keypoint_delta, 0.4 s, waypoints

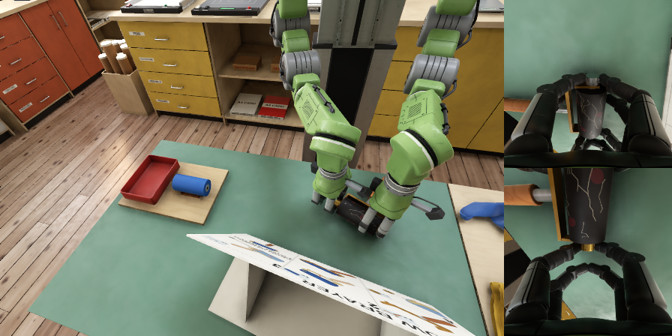R 168 572 402, 15 98 16, -64 22 -74, 15, tips 18 -16 146, 18 16 146, -18 6 142, -18 -6 142. L 265 571 322, 0 100 0, -70 0 -72, 16, tips 18 22 146, 18 -10 147, -18 -40 146, -18 36 146. Base. Camera 603, -6 73 68, 100 8 0

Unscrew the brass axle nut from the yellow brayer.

R568519573358483350381445376t500512495i500480492m500492497r500507497 L500500500511500511489500489t500488496i501516493m501520496r501482497 B500500500
